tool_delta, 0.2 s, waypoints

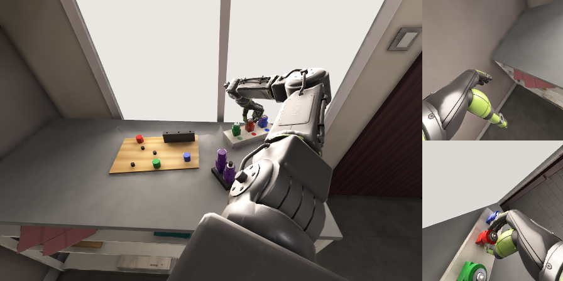R 194 481 693, 4 100 0, 89 -4 45, 29, tips 15 24 124, 24 68 125, 6 68 126, -10 42 56, -22 41 51. L -548 339 73, 0 100 0, 89 0 -46, 96, tips 15 12 123, 21 -106 124, 4 -106 125, -13 -107 122, -28 -104 102. Base. Head -63 41. Camera 571, 0 66 75, 100 0 0

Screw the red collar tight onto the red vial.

R499500500499499512485t503519495i498489497m500490497r500500500l500500500 L500500500 B500500500 E500500
